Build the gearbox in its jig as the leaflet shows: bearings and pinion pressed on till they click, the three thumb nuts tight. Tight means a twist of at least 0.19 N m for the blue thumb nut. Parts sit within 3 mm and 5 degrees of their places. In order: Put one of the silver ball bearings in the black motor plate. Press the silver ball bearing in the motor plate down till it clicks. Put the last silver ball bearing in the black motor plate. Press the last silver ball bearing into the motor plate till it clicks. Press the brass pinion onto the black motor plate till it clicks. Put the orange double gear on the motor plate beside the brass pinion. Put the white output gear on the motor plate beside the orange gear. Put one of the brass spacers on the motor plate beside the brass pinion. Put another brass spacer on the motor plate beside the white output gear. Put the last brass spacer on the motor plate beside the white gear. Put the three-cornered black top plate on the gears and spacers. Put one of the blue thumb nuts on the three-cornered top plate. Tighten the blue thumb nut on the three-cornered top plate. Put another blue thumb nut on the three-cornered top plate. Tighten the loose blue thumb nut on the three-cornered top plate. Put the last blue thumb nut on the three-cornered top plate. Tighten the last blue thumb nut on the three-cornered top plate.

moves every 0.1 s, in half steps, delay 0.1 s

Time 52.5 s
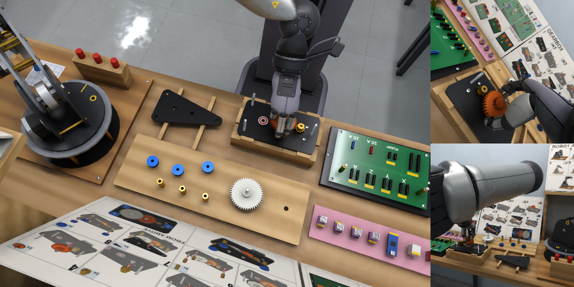C565 R535646331500600500483500401051t513507604i520571606m505571605r492536547e477572386

hold
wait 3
R503500499499504497500
R503502499497512492500
R503504499498516490500
R503508499
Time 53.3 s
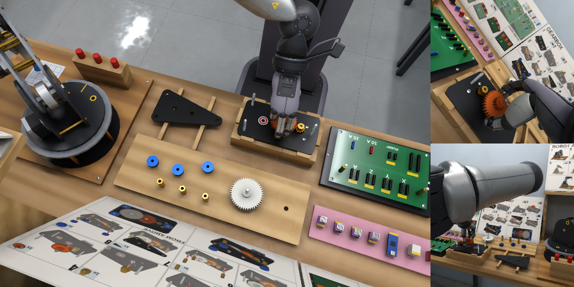C565 R535647331503600499479500402051t513507604i520571606m505571605r492536547e476573386

R502510501
R502512501
R502512501
R502512501
R502510501
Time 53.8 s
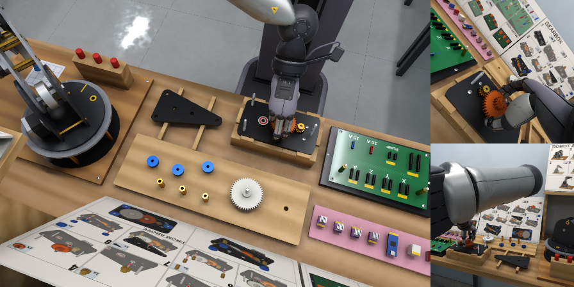C565 R535649331505600499476500403051t513507604i520571606m505571605r492536547e477574386

hold
hold
hold
hold
Rt501506500i499497500m501497500
Rt500501500i500499500m500499500
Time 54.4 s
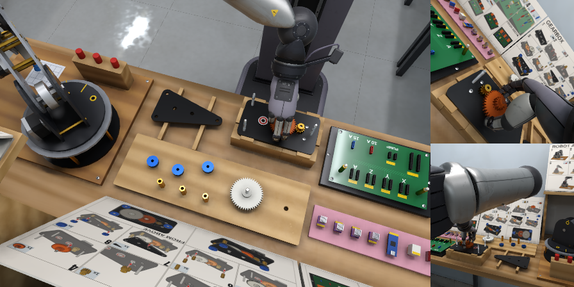C565 R535650331505600499476500403051t513507604i520571606m505571605r492536547e477575385

Rt500499500i500501500m500501500
Rt500498500i500503500m500503500
Rt500497500i500504500m500504500
Rt500495500i500505500m500505500r500499502
Rr500499504
Rr500498505
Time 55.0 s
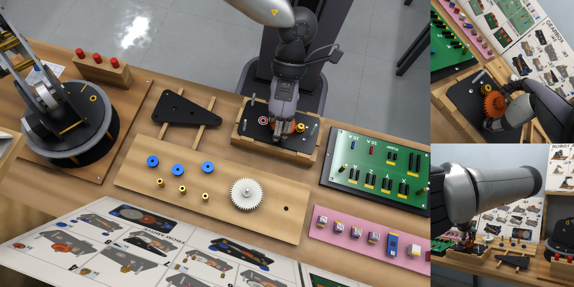C565 R535650331505600499476500403061t513502604i520576606m505576605r492535548e477575385

R502494501t500499500r500499505
R501482498r500499504
R498464495t500493500i500508500m500508500r500500503
R493446486
R485434468499502502500
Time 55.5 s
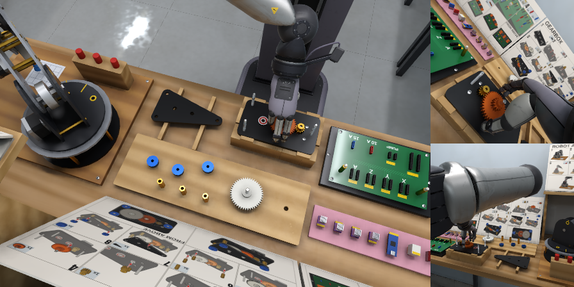C565 R535647331505600499476500403072t513497605i521583606m505581605r492534555e476572386

R473434445e499470508
R459442422501502503500i499500500e503476503
R447458402501502503500e509490495
R442476394500502504500e514502486
R440496389500502504500e523516475
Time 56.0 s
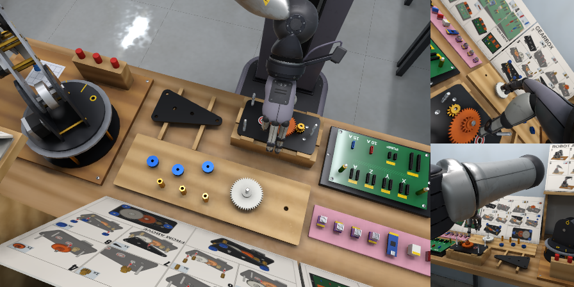C565 R528636317504600499475500403079t513493604i520585606m505585605r492534555e477568386

R441516391500502504500
R446540402
R456558419500502504500
R467570443
R480570464
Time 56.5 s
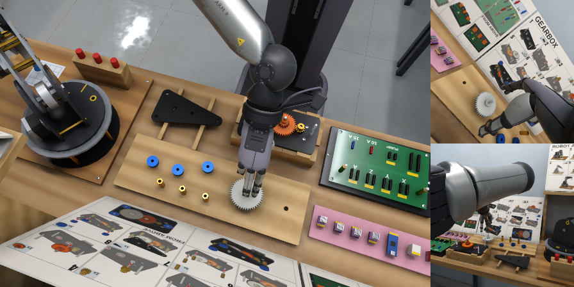C565 R517642298501600500473501404079t513493604i520585606m505585605r492534555e484575380

R490562483
R497544492
R501526498
hold
hold
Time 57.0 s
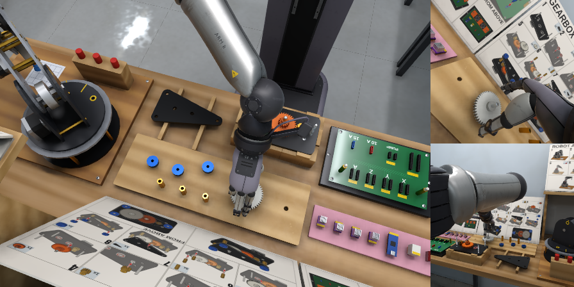C565 R515652294500600500473500404079t513493604i520585606m505585605r492534555e486579378

hold
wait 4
R502506501
R501516503e501514498
R501524503e501518498
R502526501e503520499
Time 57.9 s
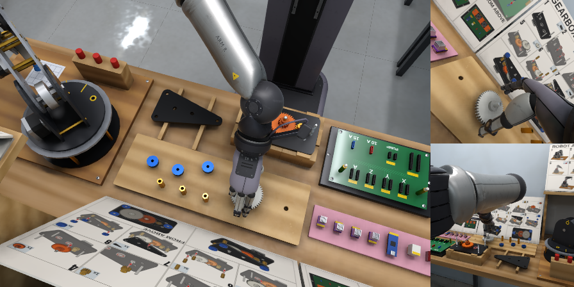C565 R515654294500600500473500404079t513493604i520585606m505585605r492534555e486581378

R502522501
R502516501
hold
R502504501
hold
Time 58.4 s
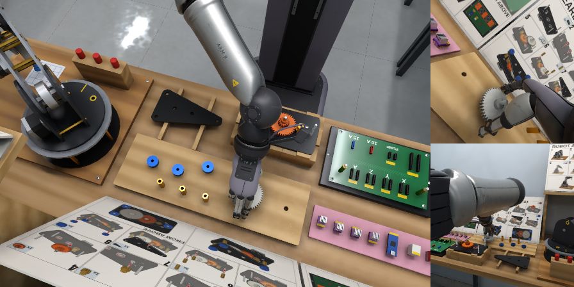C565 R515658294500600500473500404079t513493604i520585606m505585605r492534555e487583377

Rt500505500i500498500m500495500
Rt500512500i500490500m500488500
hold
Rt499504499i500492499m500495500
Rt499502501i500504500m500499500
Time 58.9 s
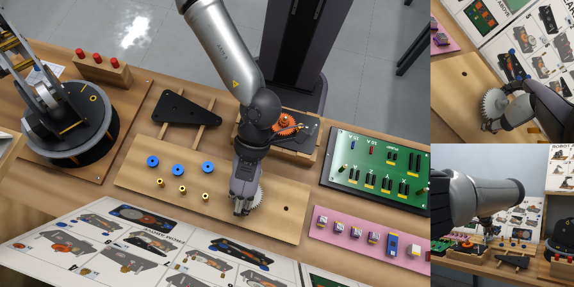C565 R515658294500600500473500404064t513500604i520577606m505577605r492534555e487583377

R501498503t500508501i500502501m500497500r500500499
Rt501513501i500499501m500495500r500500497
hold
R502496501i500496500m500493499
R502484501m500492499r500500498
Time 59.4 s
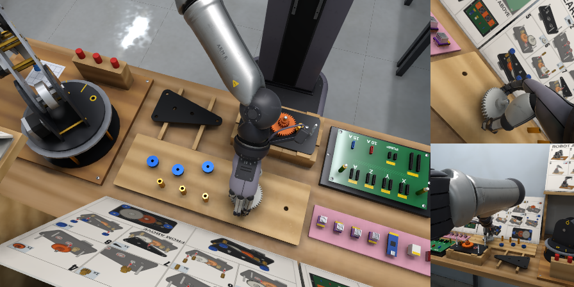C565 R515658294500600500473500404064t513502605i520579606m505578605r492534552e487583377

R503466503r500500498
R504442510r500500498
R508420523
R513408547t499510500r500500498e464442529
R519404573e452440543
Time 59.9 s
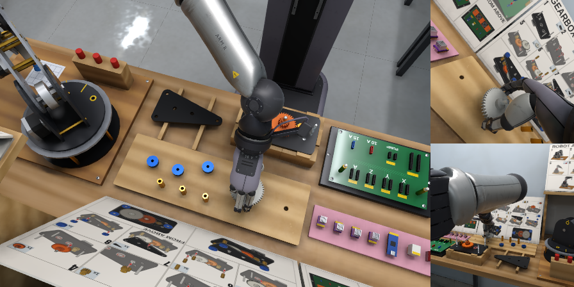C565 R516649296500600500473500404063t514502605i520578606m505578605r492534550e484576380

R526416600e446446551
R530434621r500501498
R535456634
R536474636
R534490627e465484544
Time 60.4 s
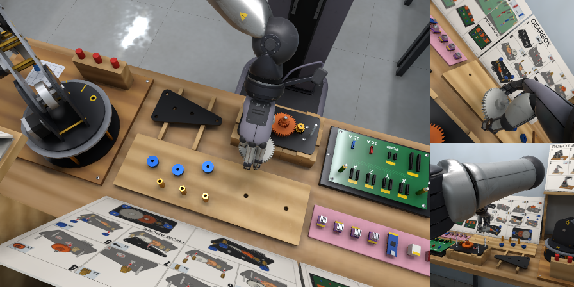C565 R521636317500600499473500404063t513502605i520578606m505577605r492535547e474567390

R528502609r500501500e474496532
R520526578e485510515
R513546547e493522501
R508556523502500501500
R504550510
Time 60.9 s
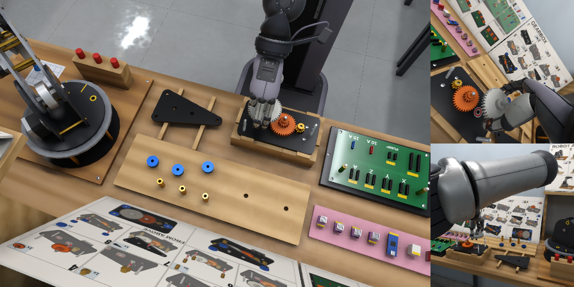C565 R525639334500600500473500404063t513502605i520578606m505577605r492536547e470568394

R504534506
hold
hold
hold
hold
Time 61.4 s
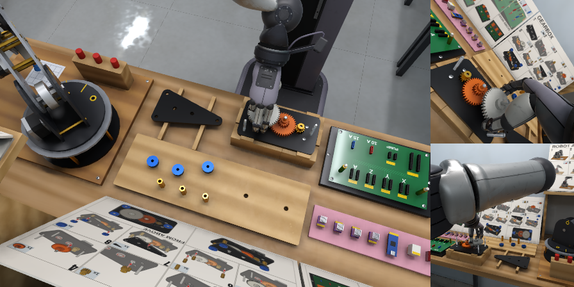C565 R525645335500600500473500404063t513502605i520578606m505577605r492536547e471571392

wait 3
R503500499499498502500
R505502498499494502500
R507504499499492502500
R506506500
R504508500
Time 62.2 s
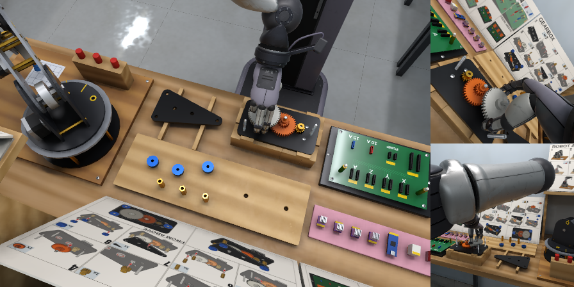C565 R525645334499600500476500403063t513502605i520578606m505577605r492536547e471571392

R502512501
R502514501
R502514501
R502510501
hold
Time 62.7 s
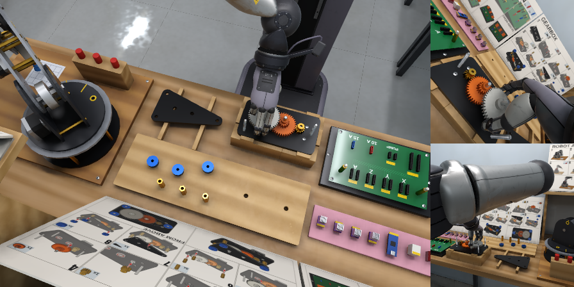C565 R525648334499600500477500403063t513502605i520578606m505577605r492536547e471572392

hold
hold
Rt500509500i499498500m501494500
Rt500503500i500499500m500498500
Rt500499500i500501500m500501500
Rt500498500i500502500m500502500
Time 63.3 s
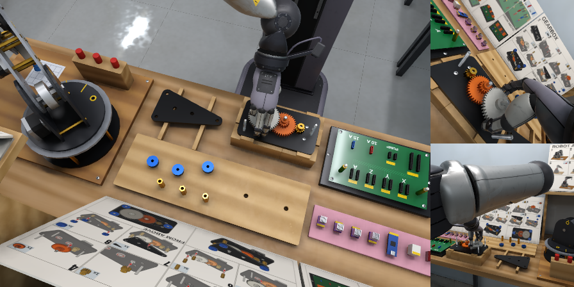C565 R525648334499600500477499403065t513501604i520579606m505578605r492536547e471572391

Rt500497500i500503500m500503500
Rt500496500i500504500m500504500
Ri500501500m500504500r500499502
Rt500497500i500501500r500499504
R502498501r500499504
R501486498r500499505
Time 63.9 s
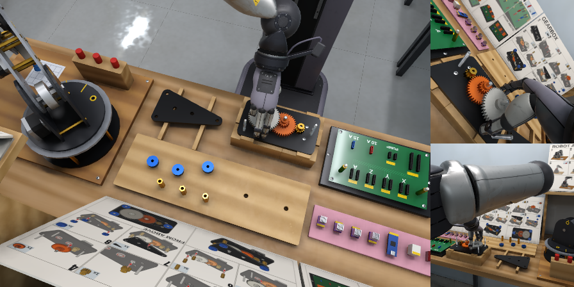C565 R525648334499600500477499403075t513495604i520583606m505583605r492535550e471572391

R500470496t500504500i500498500m500496500r500499505
R491450485t500512500i500489500m500488500
R479436472t500512500m500488500
R459432446t500511500i500491499m500488500e492472518
R443438422500502500500t500512500i500490500m500488500e495480513
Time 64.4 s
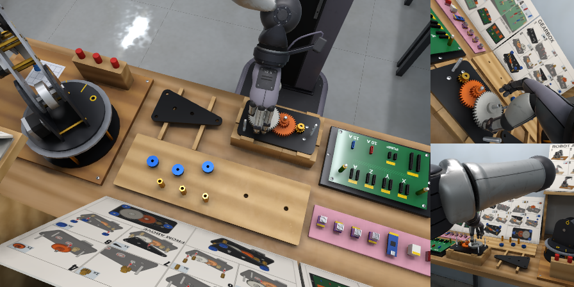C565 R523641332499600500477499403054t513506605i520573606m505572605r492534555e470567394

R430454402t500512500i500489500m500488500e501490503
R420470391500504500500t500511500i500488500m500488500e508500490
R416486385t500510500i500489500m500495500
R416500385t500503500i500494500m500495500
R416518389498502499500t500504500i500496500
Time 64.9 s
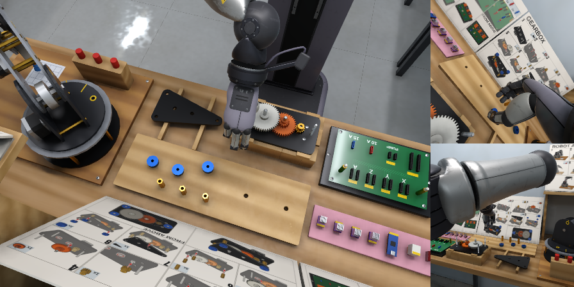C565 R509634312499600500475500403023t513521605i520557606m505557605r492534555e472567392

R422536396498504499500t500503499i500498499
R436556415t500502500i500499500
R453568435e531560461
R471568460
R484558480
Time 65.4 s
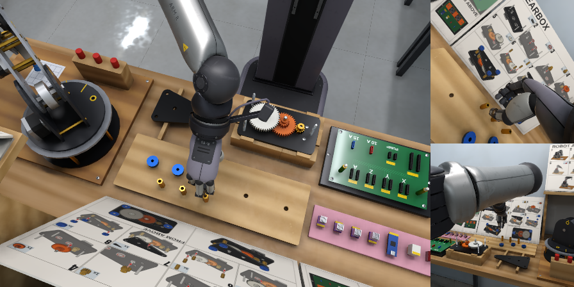C565 R496643294500600500473501404018t513524605i520555606m505555605r492534555e478576384

R494540493
hold
hold
hold
hold
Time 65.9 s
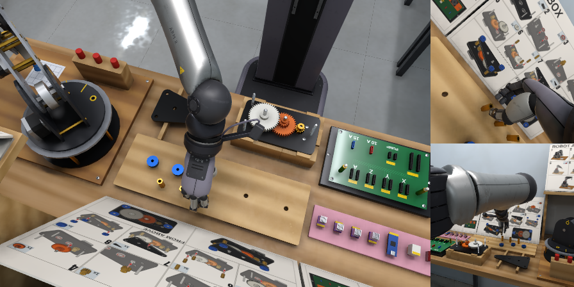C565 R494649292500600500473500404018t513524605i520555606m505555605r492534555e480579383

hold
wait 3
R502506501
R502516501
R502524501
R502526501
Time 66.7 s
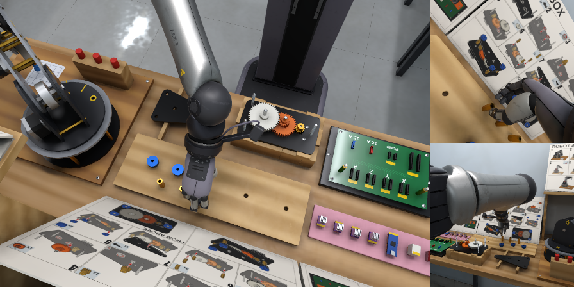C565 R494651292500600500473500404018t513524605i520555606m505555605r492534555e480580382

R501524503
R501518503
R502510501
hold
hold
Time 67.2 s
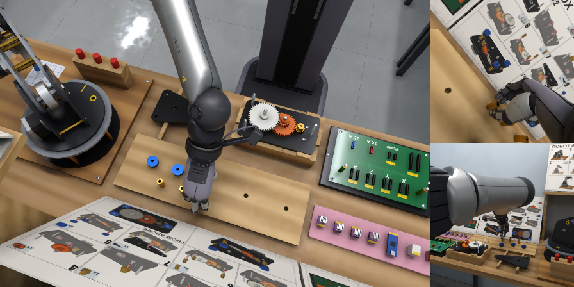C565 R494655292500600500473500404018t513524605i520555606m505555605r492534555e481582382

Rt500505500i500495500m500496500
Ri500494500m500495500
Rt500506500i500494500m500495500
Rt500506500i500493500m500495500
Rt500505500i500493500m500495500
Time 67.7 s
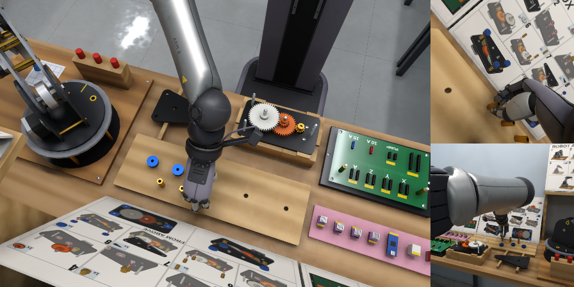C565 R494655292500600500473500404008t513529605i520549606m505550605r492534555e481582382

Rt500500499i500498499m500497500
Rt500506498i499497498m500498499
Rt501510497i499497498m500498498r500500497
R502496501
R504484502i499496499m500497498
